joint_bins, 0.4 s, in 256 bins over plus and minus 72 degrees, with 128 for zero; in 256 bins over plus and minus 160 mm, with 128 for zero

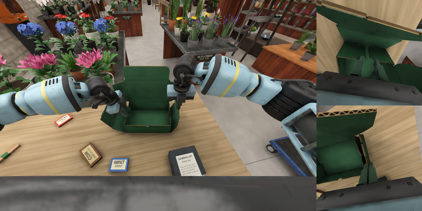R joints 104 25 -83 95 -98 95 -111, 501 -95 147, 1 -2 -100, -1 -100 2, 2. L joints 102 46 -93 103 -98 63 -32, 516 174 83, 15 -28 -95, 99 3 14, 29. Torso joints 441. Base. Head 0 50. Camera 170 0 549, 64 0 -76, 0 -100 0

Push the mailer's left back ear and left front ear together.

121 143 134 135 130 115 119 39 128 128 128 128 127 128 129 69 128 128 128 128 128 128
